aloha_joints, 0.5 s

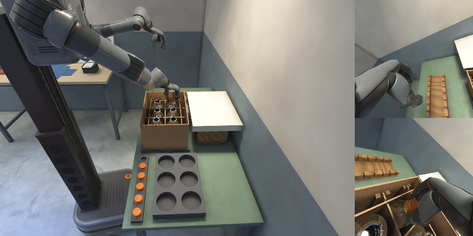R joints 54 1 -101 56 15 -44 90, 521 167 195, 1 0 -100, 93 36 1, 42, tips 16 18 123, 26 76 125, 6 76 125, -13 40 64. L joints -11 50 0 129 23 -80 50, 479 401 452, 1 0 -100, -90 -43 -1, 44, tips 17 -16 124, 26 -77 124, 6 -77 125, -13 -40 66. Torso joints 912. Base. Camera 332 -850 832, 17 77 -61, 98 -21 1
[-0.196, 0.879, 0.008, 2.247, 0.401, -1.403, 0.880, 0.46, 0.017, -0.016, 0.124, 0.026, -0.077, 0.124, 0.006, -0.077, 0.125, -0.013, -0.040, 0.066, 0.942, 0.023, -1.756, 0.981, 0.266, -0.765, 1.567, 0.43, 0.016, 0.018, 0.123, 0.026, 0.076, 0.125, 0.006, 0.076, 0.125, -0.013, 0.040, 0.064, 0.912, 0.000, 0.000, 0.000]

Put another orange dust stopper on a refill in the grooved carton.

[-0.196, 0.879, 0.007, 2.248, 0.399, -1.405, 0.882, 0.47, 0.017, -0.016, 0.124, 0.027, -0.077, 0.124, 0.006, -0.078, 0.124, -0.013, -0.040, 0.066, 0.971, 0.141, -1.700, 1.207, 0.285, -0.893, 1.553, 0.60, 0.016, 0.010, 0.123, 0.027, 0.084, 0.125, 0.006, 0.084, 0.125, -0.013, 0.040, 0.066, 0.912, 0.000, 0.000, 0.000]
